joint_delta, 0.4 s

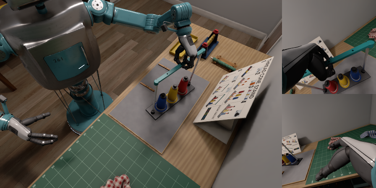R joints 5 64 2 132 75 -40 64, 448 -205 209, 10 86 -50, 99 -12 0, 96, tips 15 -12 123, 21 106 124, 4 106 125. L joints 65 53 -16 92 64 -93 28, 566 386 289, 5 -29 -95, -99 -12 -2, 4, tips 18 -33 107, 18 -59 109, 6 -44 67. Torso joints 286. Base. Camera 878 -73 860, -44 33 -84, 59 81 1

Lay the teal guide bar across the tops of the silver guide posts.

L490499505499499506513497t500499499i500504498m500500499 B500500500
